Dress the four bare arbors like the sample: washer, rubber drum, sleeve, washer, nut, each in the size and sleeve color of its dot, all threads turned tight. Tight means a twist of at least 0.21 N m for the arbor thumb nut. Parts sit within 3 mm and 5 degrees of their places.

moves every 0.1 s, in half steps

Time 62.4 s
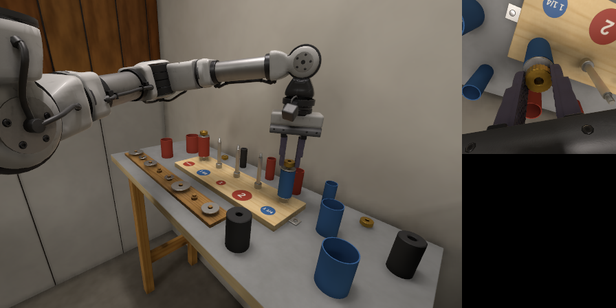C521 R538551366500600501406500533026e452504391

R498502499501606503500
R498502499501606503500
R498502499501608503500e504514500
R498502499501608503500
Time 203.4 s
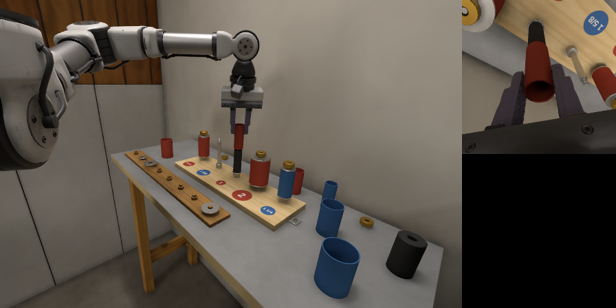C521 R508541400499598518400500498029e418486388

R500508500
R500506500
R500506500
R500506500
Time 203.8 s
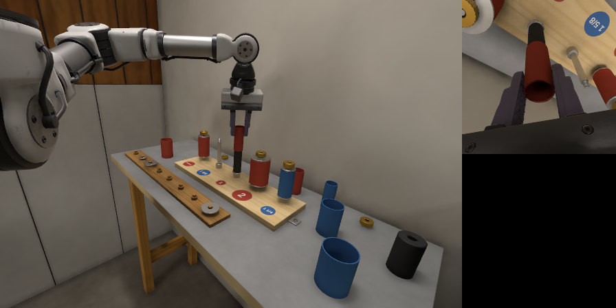C521 R508542400499598518400500498029e418487388

R500508500
R500508500
R500506500
hold
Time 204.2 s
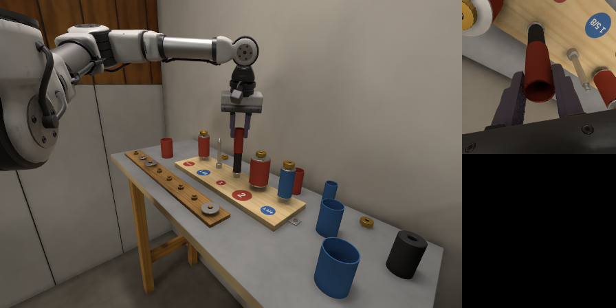C521 R508544400499598518400500498029e418487388

hold
hold
R500514500500500500508
R500532500
R500550500
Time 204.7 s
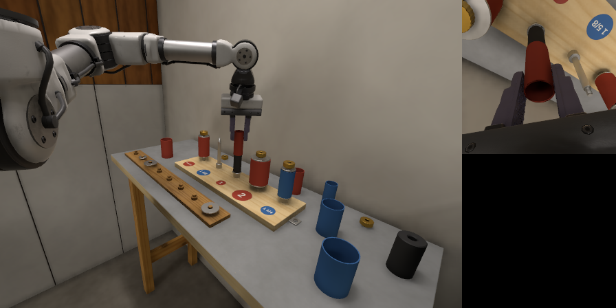C521 R508546400499598518400500498029e418489389

R500560500
R502556501
R500544500
R500530500500500500508
